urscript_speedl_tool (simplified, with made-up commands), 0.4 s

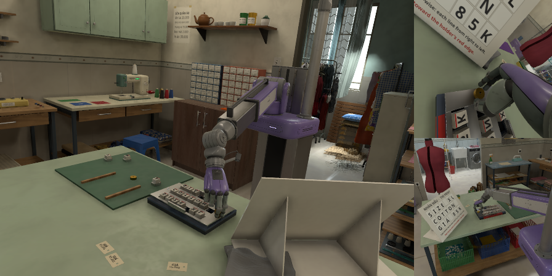R 75 469 826, -1 100 1, 15 1 -99, 30, tips 15 25 121, 24 70 123, 6 70 123, -8 31 73, -18 31 67. Base. Camera 518, 2 27 96, 100 -8 0

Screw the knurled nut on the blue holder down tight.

speedl(in_tool([-0.001, 0.001, -0.001, 0.01, -0.01, -2.00]), a=5)
rq_move(173)
set_thumb([0.000, 0.000, 0.000])
set_index([0.000, 0.000, 0.000])
set_middle([0.000, 0.000, 0.000])
set_ring([0.000, 0.002, 0.011])
set_little([0.000, 0.000, 0.000])
set_base([0.000, 0.000, 0.000])
